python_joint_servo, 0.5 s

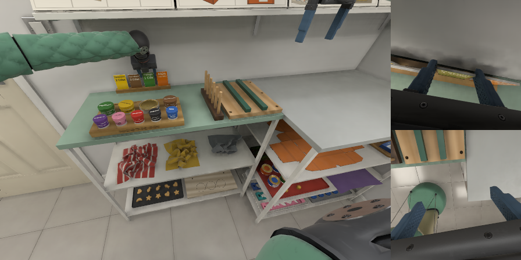R joints 16 119 5 115 124 -96 25, 505 -542 309, 0 0 -100, 0 -100 0, 110. L joints 103 19 -100 83 72 -67 62, 971 -61 86, 56 -7 -82, -14 -99 0, 62. Torso joints 482. Base. Camera 139 -33 398, 70 -25 -67, -34 -94 0
right.servo_j([0.280, 2.071, 0.086, 2.014, 2.173, -1.683, 0.429])
right.gripper.move(0.110)
left.servo_j([1.794, 0.330, -1.744, 1.443, 1.262, -1.170, 1.077])
left.gripper.move(0.062)
torso.move(0.482)
base.move(0.000, 0.000, 0.000)

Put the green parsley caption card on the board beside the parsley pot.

left.servo_j([1.795, 0.330, -1.744, 1.444, 1.263, -1.172, 1.076])
left.gripper.move(0.048)
